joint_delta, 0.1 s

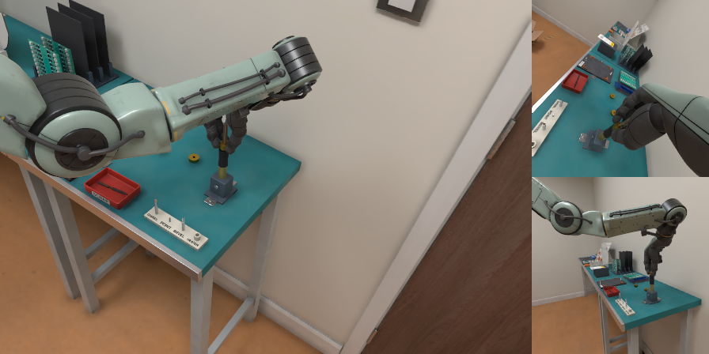R joints 40 42 56 37 -102 -93, 615 -301 150, -1 0 -100, 52 86 -1, 9, tips 19 42 149, 31 71 150, 8 70 149, -13 48 75. Torso joints 717. Camera -31 -483 702, 72 10 -69, 25 -96 13

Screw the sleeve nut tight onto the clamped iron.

R505427631498559671491t503522492i498490496m500492496r500500497
